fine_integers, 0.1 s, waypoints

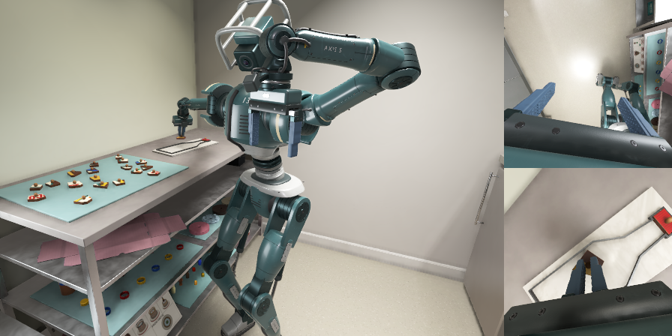R -65 -803 949, -7 -40 -91, -99 16 0, 11. L 318 375 1180, 0 0 -100, 0 -100 0, 110. Base. Camera 755 809 1335, -62 -71 -32, -76 65 3
-6549,-80334,94868,18107,-21332,3796,1088,31797,37503,117987,-31413,-29,-28,11000,0,0,0

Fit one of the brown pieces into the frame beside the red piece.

-16770,-81577,94457,15642,-22889,3203,869,31809,37508,117959,-31411,-27,-23,11000,41,12,1
